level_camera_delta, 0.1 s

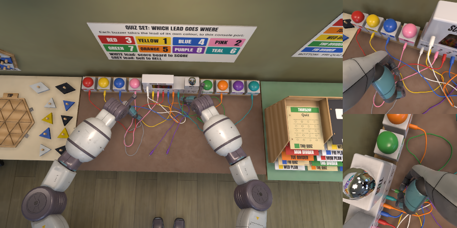R 74 1182 347, -73 59 34, 62 79 -3, 0, tips 24 46 133, 27 71 136, 9 56 79. L -179 1143 242, 53 80 -28, 57 -58 -58, 10, tips 24 -36 133, 26 -80 135, 9 -55 93. Base. Camera 1236, 1 98 22, 100 -1 0

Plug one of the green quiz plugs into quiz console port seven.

R500499501502498500500t502509495i502491494m500500500 L500500500500500500501t500501500i500500501m500500500 B500500500
